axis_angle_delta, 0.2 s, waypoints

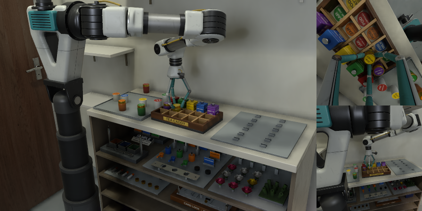R 453 -257 64, 0 0 -100, -34 94 0, 34, tips 0 -22 199, 20 12 199, -20 12 199. Base. Camera -755 -974 604, 77 53 -36, 55 -83 -4

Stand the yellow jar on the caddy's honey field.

position: 0.0 0.0 0.0; gripper: 3.5; thumb: 0.0 -0.1 0.0; index: 0.1 0.0 0.0; middle: -0.1 0.0 0.0
base: 0.0 0.0 0.0
